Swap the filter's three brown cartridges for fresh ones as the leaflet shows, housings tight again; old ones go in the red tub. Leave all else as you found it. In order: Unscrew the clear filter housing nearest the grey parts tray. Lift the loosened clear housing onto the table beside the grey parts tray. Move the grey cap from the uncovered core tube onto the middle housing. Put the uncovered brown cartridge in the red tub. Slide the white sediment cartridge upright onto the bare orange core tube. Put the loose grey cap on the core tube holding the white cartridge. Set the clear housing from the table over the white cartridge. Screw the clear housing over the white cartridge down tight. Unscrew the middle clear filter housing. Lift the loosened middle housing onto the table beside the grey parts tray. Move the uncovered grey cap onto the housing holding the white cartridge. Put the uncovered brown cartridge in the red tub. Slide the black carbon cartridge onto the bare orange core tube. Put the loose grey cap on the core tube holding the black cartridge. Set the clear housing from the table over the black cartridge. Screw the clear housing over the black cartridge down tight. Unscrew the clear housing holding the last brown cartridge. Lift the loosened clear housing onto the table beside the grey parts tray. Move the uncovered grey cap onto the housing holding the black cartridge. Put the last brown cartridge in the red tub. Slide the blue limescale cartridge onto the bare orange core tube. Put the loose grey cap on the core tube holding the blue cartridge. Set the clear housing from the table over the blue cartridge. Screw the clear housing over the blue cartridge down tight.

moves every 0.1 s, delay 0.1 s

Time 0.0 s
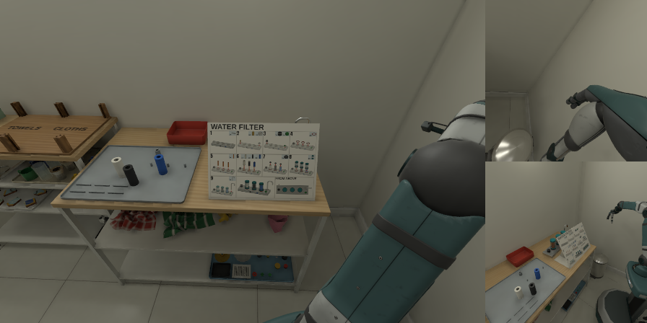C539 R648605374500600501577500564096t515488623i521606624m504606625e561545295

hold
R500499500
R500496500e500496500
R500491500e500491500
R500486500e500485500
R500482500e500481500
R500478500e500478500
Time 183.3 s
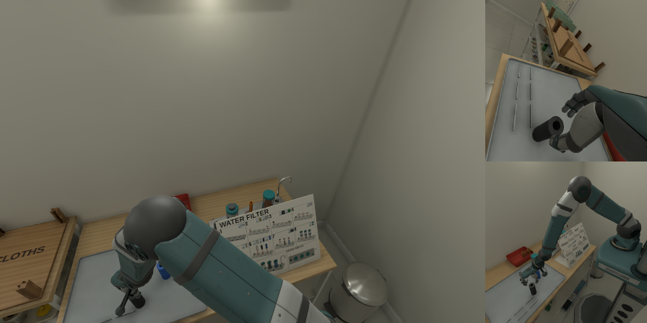C539 R403706326503600499410503542048t515515624i521579625m504578625e467575300

R499517500
R500517500
R500515500
R500512501
hold
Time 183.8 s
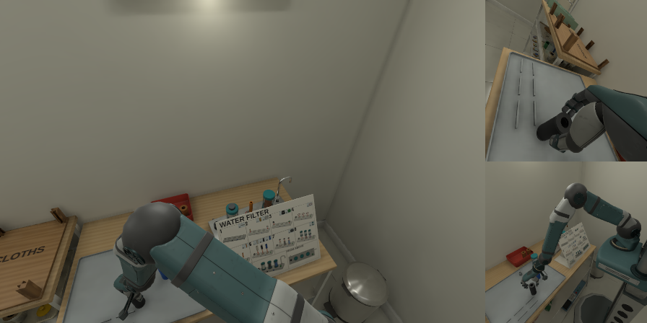C539 R403714326503600498410504542048t515515624i521579625m504578625e464581302

R500502500
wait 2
Rt500507500i500494500m500495501
Rt500513500i500488500m500489501
R501500500t500512500i500488500m500488500
Rt500502499i500498499m500499499
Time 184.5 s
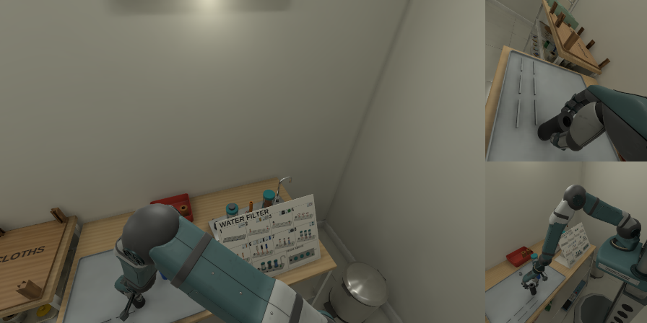C539 R403715326503600498410503542032t515523625i521571626m504571626e463581302

Rt501505498i499498499m500501499
Rt501510497i499495498m500500499
Rt501511498i499493499m501498499
R500499500i500492498m501496499
R500497500t501510498i500491498
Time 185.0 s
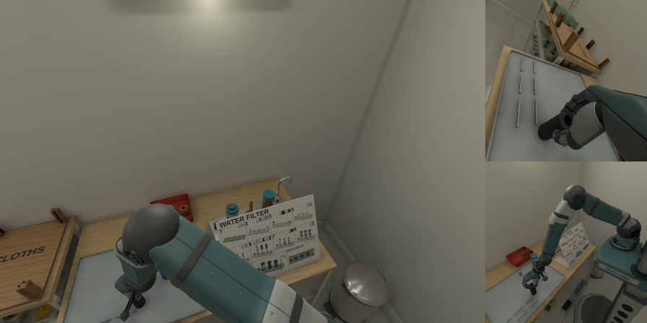C539 R403715326503600499410503542030t515525624i521571625m504571625e463581302

R500487500m500496499
R501475501t501511497
R505464506500501500500
R512459513500503500500
R523457526500507500500t501511498
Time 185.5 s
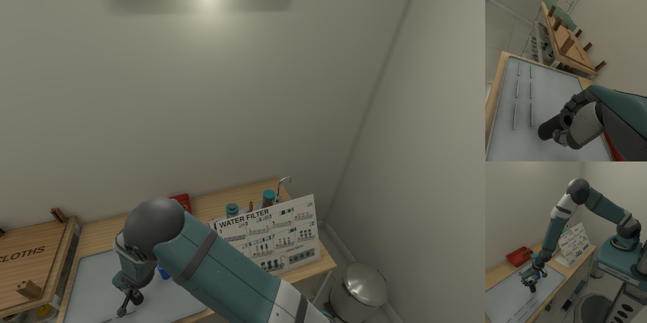C539 R405704328503600499410503543030t515525624i521570625m504570625e470571301

R532458537500510500500
R539464544500512499500
R543470547500513499500
R546477549500514499500
R548481551500515500500
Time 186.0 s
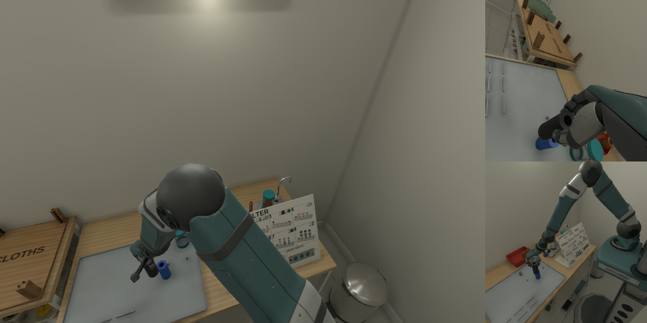C539 R422685347503600498420503560030t515525624i521570625m504570625e487557305

R550483551500515500500
R551483550500515499500
R552483550500514499500
R552483550500514499500
R553484549500515500500
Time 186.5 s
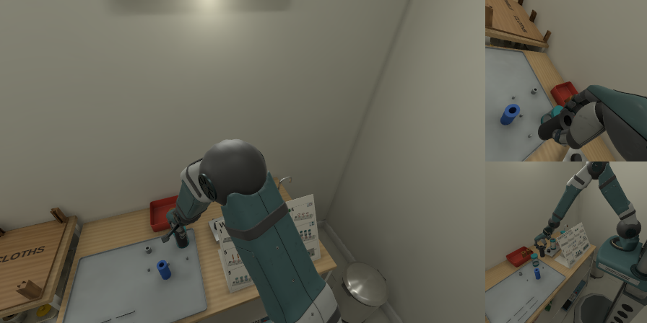C539 R446676371502600497438504578030t515525624i521570625m504570625e501552311

R554485549501515500500
R555490548501514500500
R556495548500514499500
R558499547500514499500
R559501546500514500500
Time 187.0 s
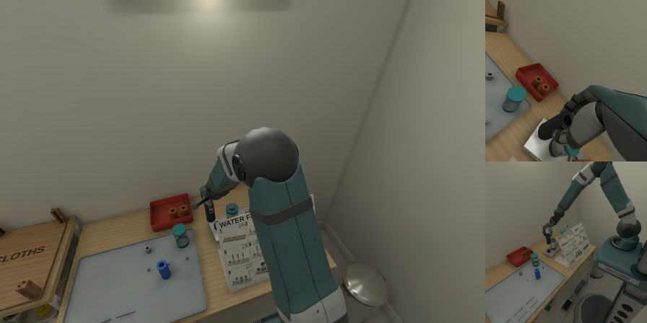C539 R473671395501600496460504592030t515525624i521570625m504570625e512553318

R559502545501514500500
R559503544501513500500
R557508542500512499500
R552513537500510499500
R541515528501508500500
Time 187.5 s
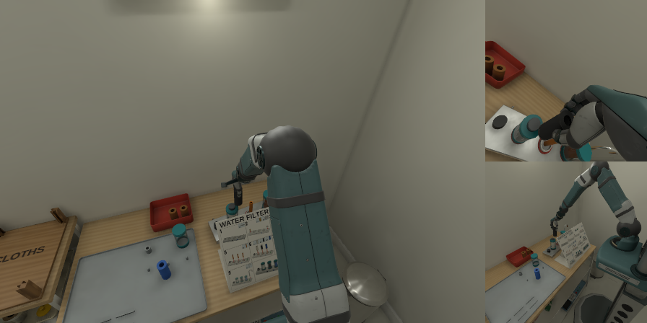C539 R501673416500600496482504598030t515525624i521570625m504570625e522560329

R528513518501505500500
R515512509
R507512504
R503508502
R501503500500500500500
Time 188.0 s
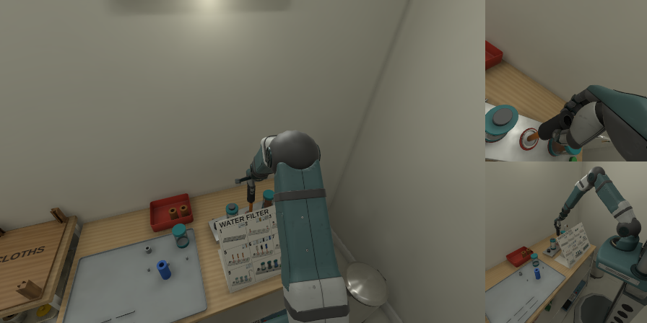C539 R510679423501600496488504599030t515525624i521570625m504570625e525565334

hold
hold
R500505498501500500500
R500510496502500500500
R500513497
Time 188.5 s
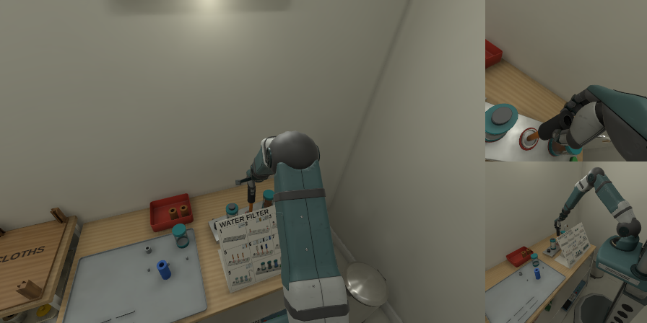C539 R511681422501600497488503599030t515525624i521570625m504570625e525565334

R500514499
R500521500
R500532499
R500537501
R500538500
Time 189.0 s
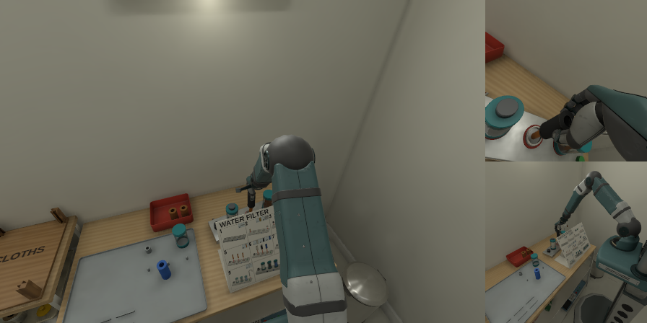C539 R510692422501600498488502599030t515525624i522570625m504570625e524572340

R500534499
R500529500
R500520500
R500514500
R500507500
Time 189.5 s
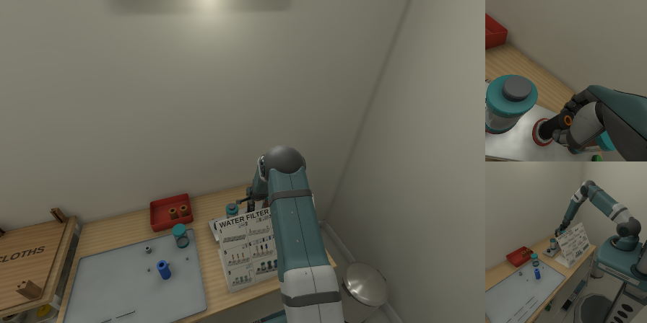C539 R510707422501600498488502599030t515525624i522570625m504570625e523582345

hold
hold
Rt502509498i499494499m500497499
R500499500t501503500i500498500m500499500
Rt500499500i500501500m500501500
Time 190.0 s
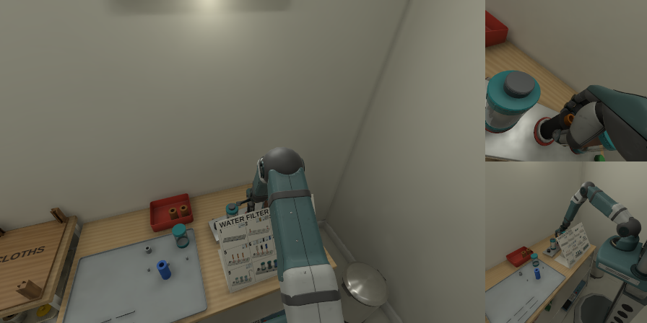C539 R510708422501600498488502599031t515525624i521571625m504570625e523582345

R500497500t499497500i500503500m500503500
R500491500t500495500i500505500m500505500
R500482500t500494500i500505500m500505500
R499469499i500502500
R495460497500499500500
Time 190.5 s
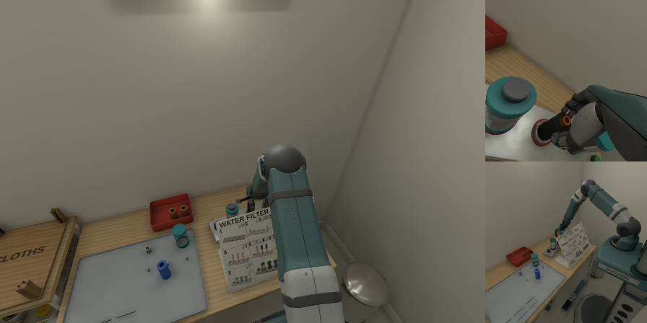C539 R510701422500600498488502599043t515518624i522576625m504576625e523577342

R482461492500496500500
R468470485499494500500
R458481481499492500500i499500500
R456489481499491500500
R464496484499493500500
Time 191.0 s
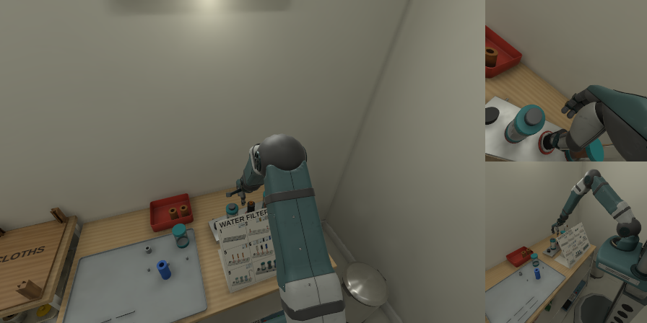C539 R495687415501600498477502597044t515517624i521576625m504576625e517566334

R475500489499495500500
R486505494
R493508497
hold
hold
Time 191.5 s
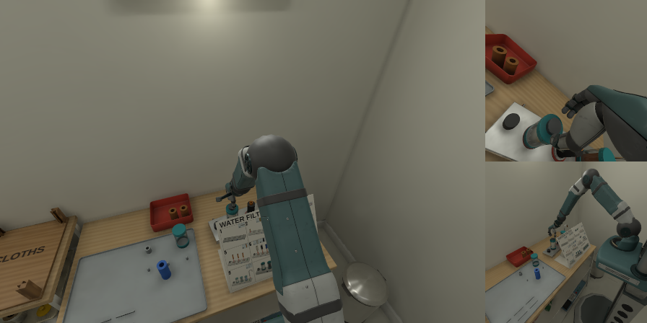C539 R488689412501600497473503596044t515517624i521576625m504576625e514567333

R500500500500500500500
hold
R500502500
R500507501
R499513501
R499516501
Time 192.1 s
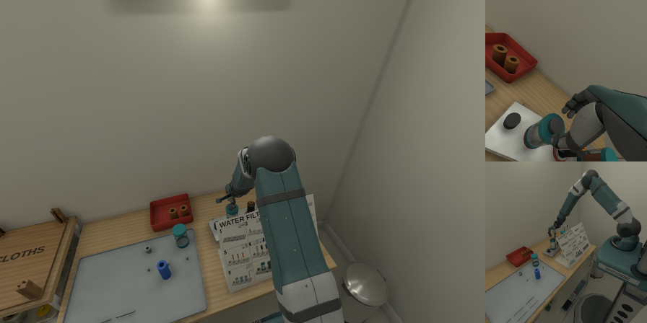C539 R488692412501600497473503596044t515517624i521576625m504576625e514568335

R500514500
R500508500
hold
Rm500500501
hold
Rt500506500i500494500m500495501
Rt500512500i500488500m500489500
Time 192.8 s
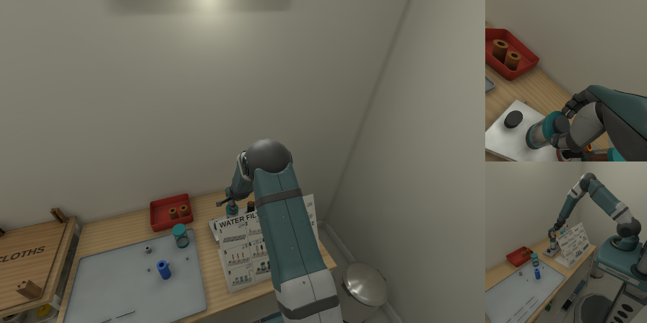C539 R488695412501600497473503596043t515517624i521576625m504576625e513571337

Rt500512500i500488500m500488500
Rt500510500i500495500m500492500
Rt501500500i500497499m501500500
Rt501505498i500494498m500499499
Rt501510497i500491498m500497498
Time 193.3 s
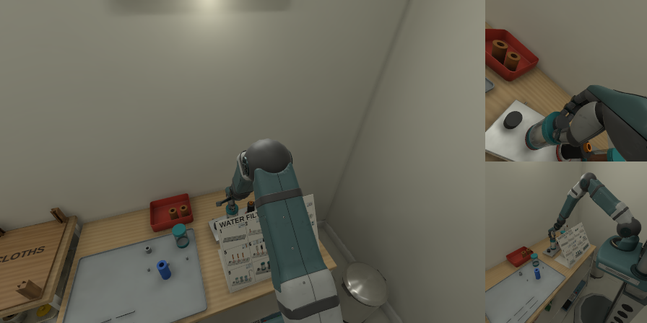C539 R488695412501600497473503596027t515525625i521568626m504567626e513571337

Rt501513496i500490497m500496498
hold
Ri500489498m500496499
R501499500i500490498
R505493501499501500500
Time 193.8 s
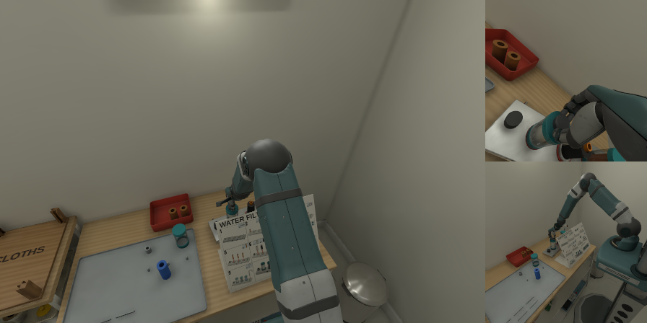C539 R488695412501600497473503596025t515527624i521567626m504566625e513571337

R512488505500502500500
R529490514500506500500
R545497522500509500500
R549503523500510500500
R542505520500508500500
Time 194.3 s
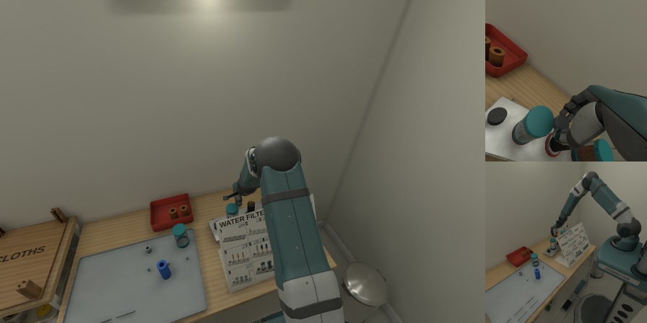C539 R501692418500600497482503598025t515527624i522567626m504566625e521571338

R527507512500505500500
R514508506
R506507502
R503503501500500500500
hold
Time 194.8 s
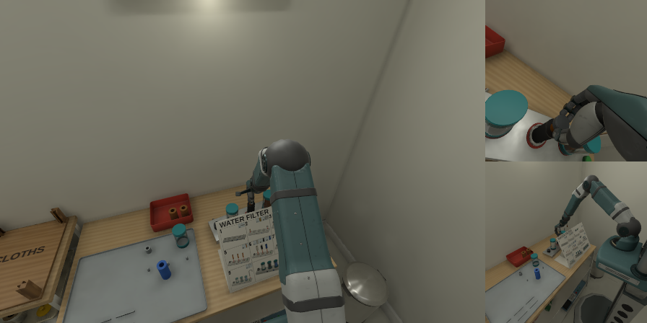C539 R511696423500600497488503599025t515527624i522567626m504566625e524574341

R500499499500500500500
R500500500
R500504500
R500508500
R500511499
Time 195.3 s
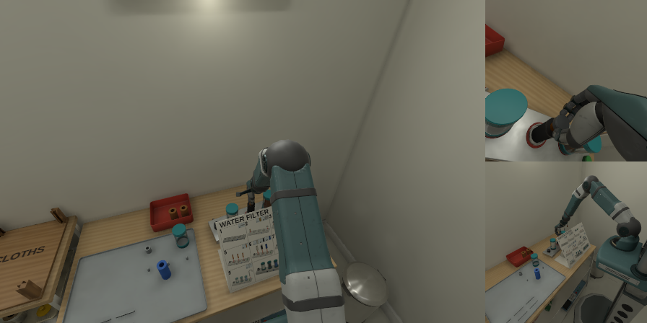C539 R511697423500600496489504599025t515527624i522567626m504566625e524575341

R500511499
R500510500
R500510500
hold
hold
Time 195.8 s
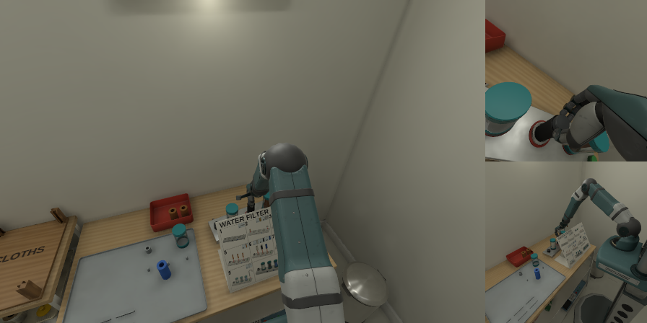C539 R511701423500600497489503599025t515526624i522567626m504565625e524578343

hold
hold
Rt501510498i499493498m501497499
R501500499t500503500i500498500m500499500
R501499499t500499500i500501500m500501500
R500497500t500497500i500503500m500503500
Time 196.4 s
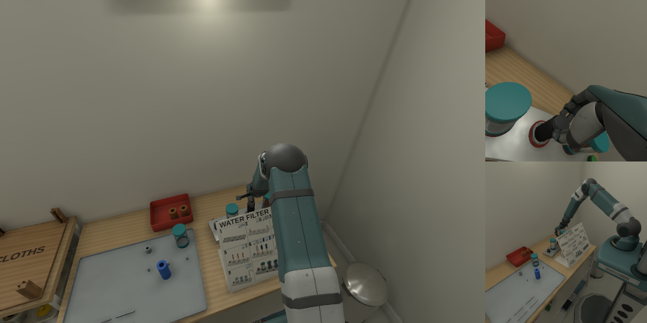C539 R511701423500600497489503599026t515525624i522567626m504566625e524577343

R500489500t500495500i500505500m500505500
R500479500t500483500i500518500m500518500
R499462500500498499500t500485500i500516500m500517500
R494450499499494497500t500490500
R482453495497480489500i499503499
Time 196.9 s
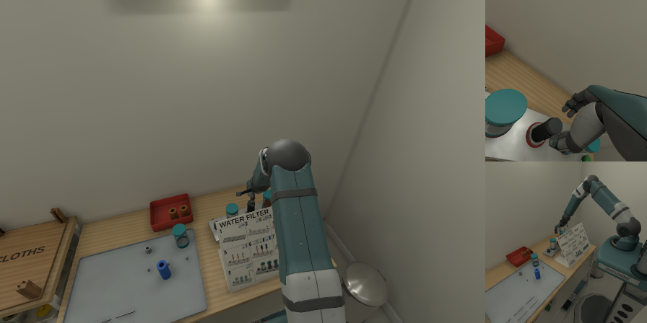C539 R510690423502600497487504599059t515510624i522584626m504583625e524568337

R469466491495465481500
R461481490495455477500
R459491489495452477500
R460496487496450477500
R460497486496450479500
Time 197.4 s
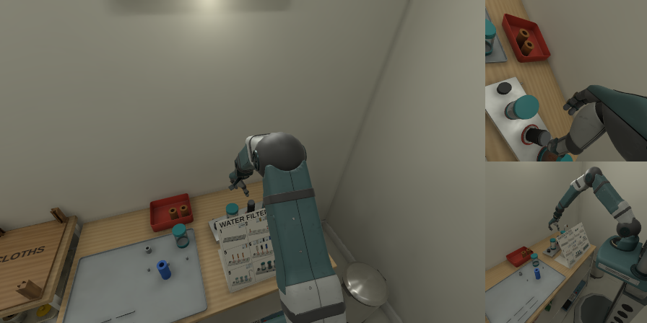C539 R496677418537593503432525569062t515508624i521586625m504585625e515565332

R461497485497450480500
R462497485497449481500
R462498485497449482500
R461499484497449483500
R458501483497448485500
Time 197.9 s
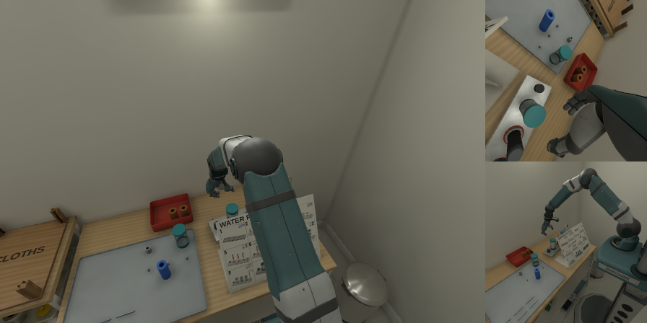C539 R477675412547578540416554492062t515508624i521586625m504585625e504567330

R456503483497448486500
R452506482497448487500
R450507482496447488500
R449507482496447489500
R449507482496447491500
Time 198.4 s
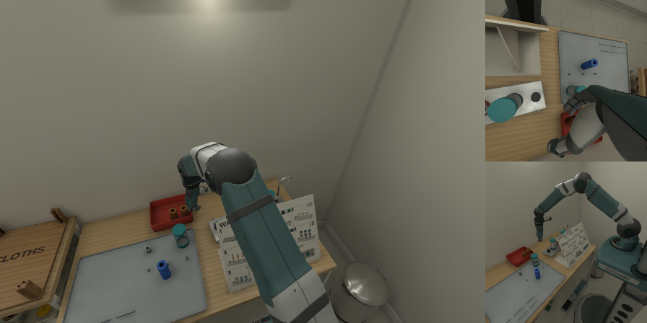C539 R451677404513574566470566431062t515508624i521586625m504585625e491573328

R450507483496448492500
R453509486495452493500
R466517490496465495500
R481524495498481498500
R493522498500492500500
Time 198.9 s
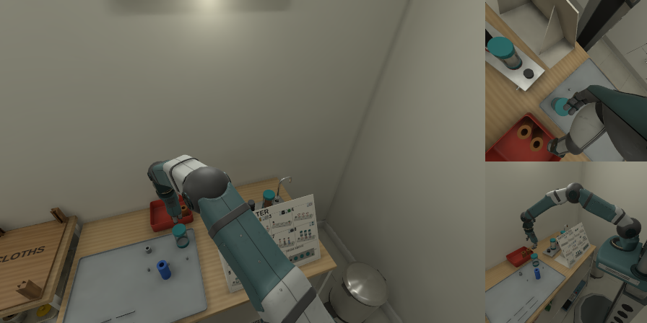C539 R428683396473580554536560428062t515508624i521586625m504585625e481585328

R498516499
R500508500500500500500
hold
hold
hold
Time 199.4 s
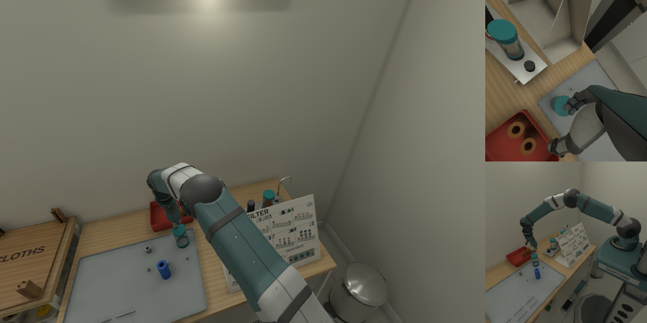C539 R427689396471580553538560430062t515508624i521586625m504585625e480588329

Rt500509500i500508500m500508500
Rt500525500i500508501m500522500
Rt500528500i502526494m500527497
Rt500521499i503526492m501527494
Ri503525490m501526491
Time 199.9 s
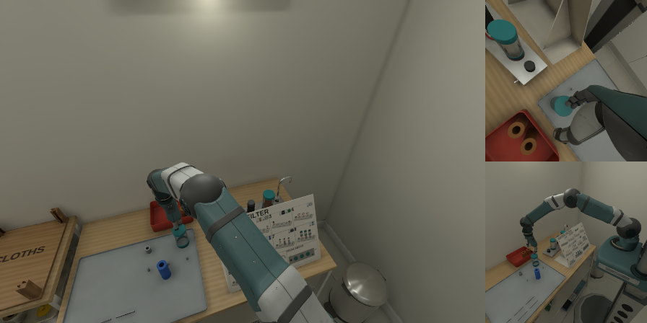C539 R427689396471580553538560430062t515535625i522610621m504614623e480588329

Ri503523487m500520493
Rt500502500i502519487m500514494
Ri501511491m500510495
Rm500509496
Rm500508496
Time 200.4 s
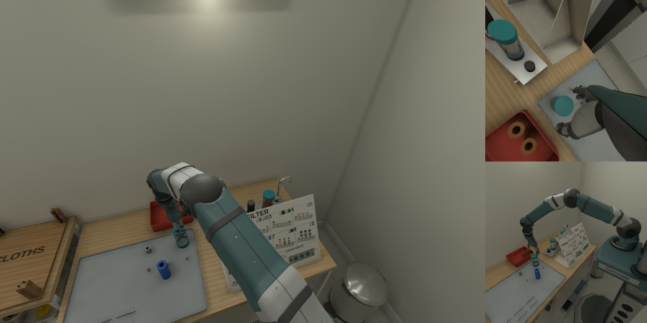C539 R427689396471580553538560430084t515539624i525635606m504640613e480588329

Rm500505497
hold
R500501500
R501510500t500498501
R501521500t500496501
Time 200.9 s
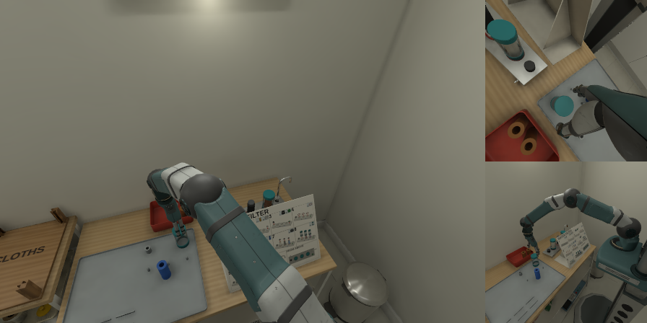C539 R427690396471580553538560430087t515539624i525636605m504645610e479588329

R501532500t499494501
R500538500t499494501
R500536500t499494501
R500529500t499494501
R500522500t499494501
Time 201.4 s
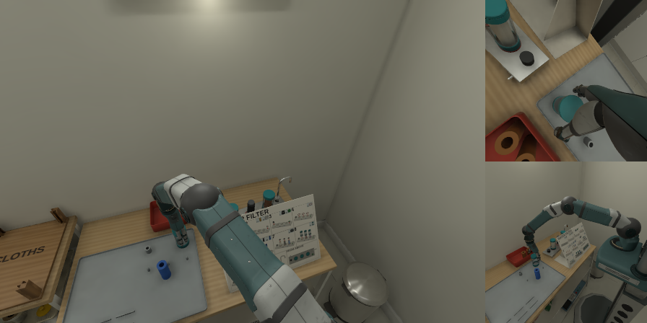C539 R427707396471580553538560430096t514530626i525636605m504645610e477599332

R500516500t499495501
R500509500t500495501
Rt500496501
Rt500496501
Rt499497500
Rt504497500i499497503m500493506
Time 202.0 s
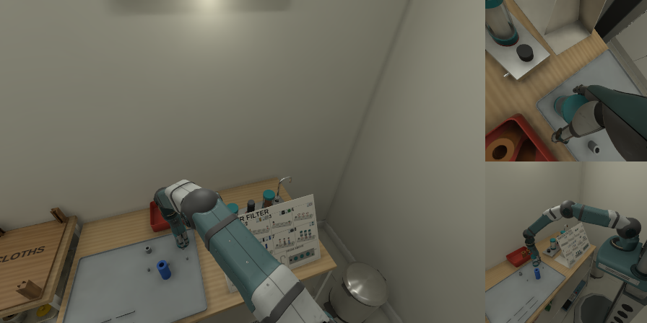C539 R427711396471580553538560430096t513522628i525636605m504645610e477602332

Rt503497500m500492506
Rt499496500i499497503m500492506
Rt498506500i499497503m500494504
Rt500518498m500495503
Rt501518498i499496503m500496502
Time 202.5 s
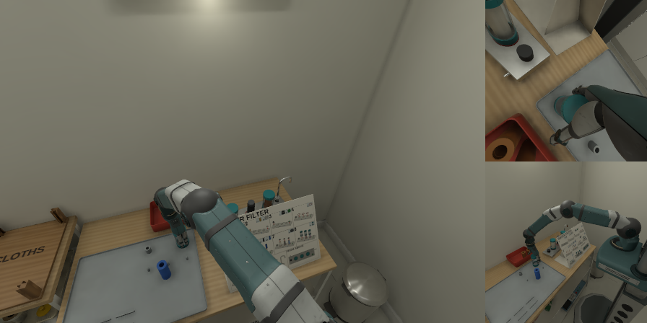C539 R427711396471580553538560430096t513522628i524632609m504635617e477602332

Rt501514498i499494505m500497501
Ri499494504m500497501
Ri500496503m500497501
Rt501503499i500497502
Rt502506498i500497502
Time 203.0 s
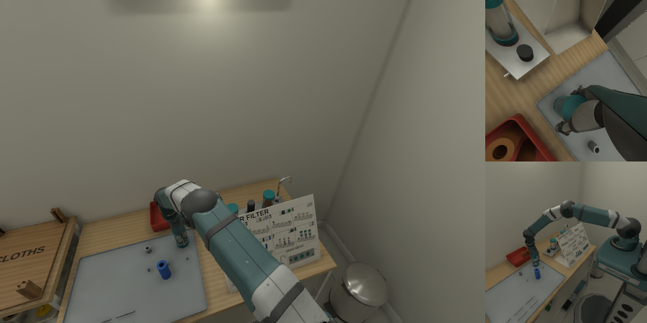C539 R427711396471580553538560430073t515539626i523625614m504630619e477602332

Rt502509497i500496503
Rt500508497i500497502
R500498500i500496503
R500488500i499493504
R501476501t500508498
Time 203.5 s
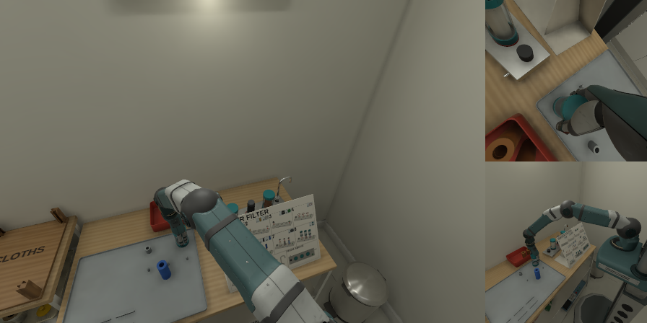C539 R427711396471580553538560430070t515542624i524624615m504629620e477601332

R506466502500501500500
R514462505500502500500
R529463512500505500500
R544465519500508500500
R553466523500510500500
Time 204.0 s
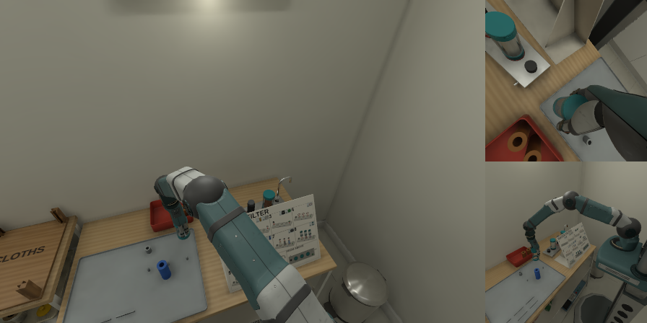C539 R435694400474580555535561428069t515542625i523623615m504629620e485586332

R555466523499511500500
R554466523499511499500
R554467523499511500500
R557473524500512500500
R560481525500512500500
